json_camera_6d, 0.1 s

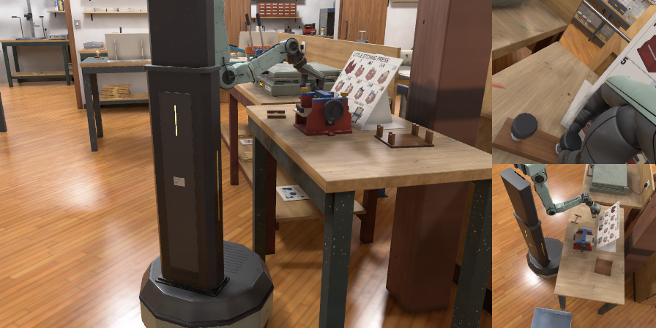R 301 -308 2026, 1 94 33, 96 -10 25, 13, tips 19 33 148, 20 78 150, 8 52 86, -13 48 75. Base. Camera 1300, 0 -95 -32
{"arm": {"position": [0.301, -0.308, 2.026], "rotation": [-0.271, -0.313, 0.910, 0.962, -0.101, 0.252], "gripper": 0.013, "thumb": [0.019, 0.033, 0.148], "index": [0.020, 0.078, 0.150], "middle": [0.008, 0.052, 0.086], "ring": [-0.013, 0.048, 0.075]}, "base": [0.000, 0.000, 0.000]}

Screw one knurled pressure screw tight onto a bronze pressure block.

{"arm": {"position": [0.301, -0.326, 2.016], "rotation": [-0.272, -0.313, 0.910, 0.962, -0.101, 0.252], "gripper": 0.000, "thumb": [0.020, 0.045, 0.145], "index": [0.022, 0.067, 0.147], "middle": [0.008, 0.052, 0.082], "ring": [-0.013, 0.048, 0.072]}, "base": [0.000, 0.000, 0.000]}
